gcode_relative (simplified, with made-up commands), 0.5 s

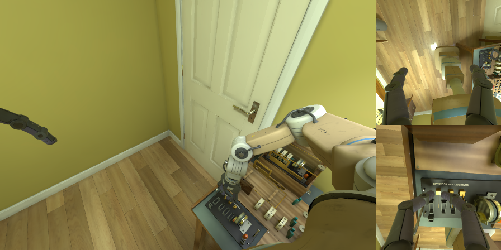R 284 -360 33, 0 0 -100, -99 -16 0, 12, tips 0 -16 147, 0 13 146. L 400 160 530, 0 0 -100, 0 -100 0, 126, tips 0 75 146, 0 -74 147. Base. Head -30 40. Camera 89 -44 738, 66 -38 -65, -50 -87 0

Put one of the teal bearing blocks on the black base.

T1 G91 G1 X-9.7 Y-0.8 Z53.4 A0.0 B0.0 C0.0 S15.5
T1 M100 (thumb) 0.0 -1.9 0.0
T1 M100 (index) 0.0 3.7 -0.1
